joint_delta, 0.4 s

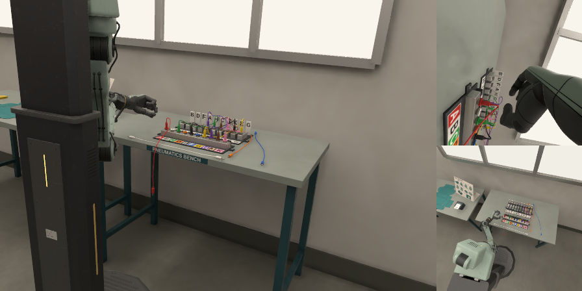R joints -32 4 116 -66 -73 -15, 601 46 982, 34 -86 -37, 94 29 19, 12, tips 22 34 129, 23 78 131, 8 52 89, -13 48 79. Torso joints 608. Base. Camera -963 -837 1400, 90 31 -31, 34 -94 7

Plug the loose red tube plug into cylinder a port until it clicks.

R478485511472468514503t500498500i500502500m500500500r500500499 B500500500
